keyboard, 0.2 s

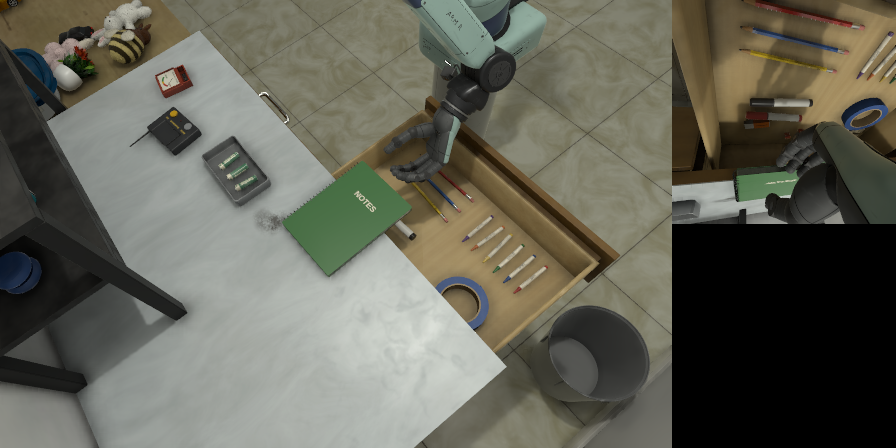R 23 770 513, -94 9 -32, 23 88 -42, 32, tips 15 23 124, 21 70 125, 4 70 126, -12 71 122, -28 73 109. Camera 940, -11 89 44, 99 12 0

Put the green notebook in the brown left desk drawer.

> a2 f11 i10 q9 j7 x1
